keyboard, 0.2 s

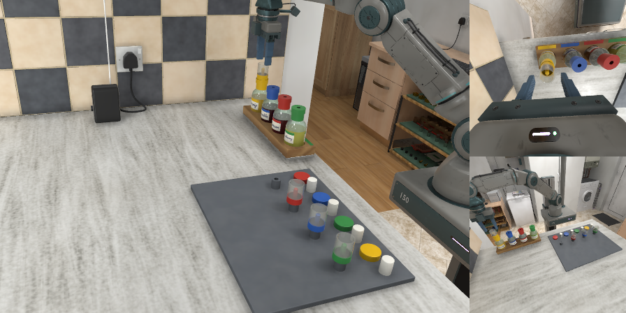R 114 395 1394, 0 100 1, 34 1 -94, 53. Camera 603, 3 47 88, 100 -6 0

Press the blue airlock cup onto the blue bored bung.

> d4 r18 s26
